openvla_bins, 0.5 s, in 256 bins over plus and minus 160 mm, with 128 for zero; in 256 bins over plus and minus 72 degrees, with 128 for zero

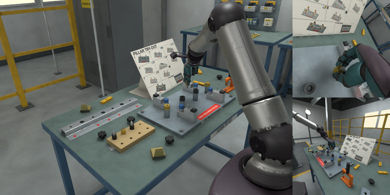R 218 -83 1195, 4 90 44, 0 -44 90, 13, tips 15 32 124, 23 60 125, 6 59 125, -10 43 56, -22 42 51. Base. Camera 591, -4 -89 -45

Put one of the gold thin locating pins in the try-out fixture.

207 101 186 128 128 127 0 128 128 128 128 128 128 128 128 128 128 128 128 128 128 128 128 128 128
